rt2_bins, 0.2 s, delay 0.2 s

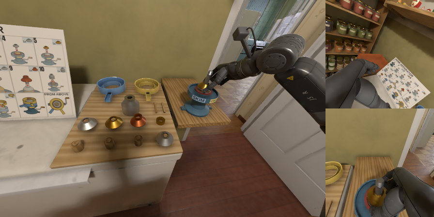R 554 -358 130, 28 43 -85, 84 -54 1, 39, tips 14 10 125, 15 83 126, 6 44 66, -10 41 59, -21 40 54. L 257 344 423, 82 -35 -46, -40 -92 -1, 96, tips 15 12 123, 21 -106 124, 4 -106 125, -13 -107 122, -28 -104 102. Base. Head -20 24. Camera 229 -32 329, 70 -31 -64, -33 -94 10

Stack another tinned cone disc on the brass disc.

0 128 131 152 128 128 130 126 128 128 128 128 128 128 128 128 130 128 128 128 128 128 128 128 128 128 128 128 128 0 128 128 128 128 128 128 128 128 128 128 128 128 128 128 128 128 128 128 128 128
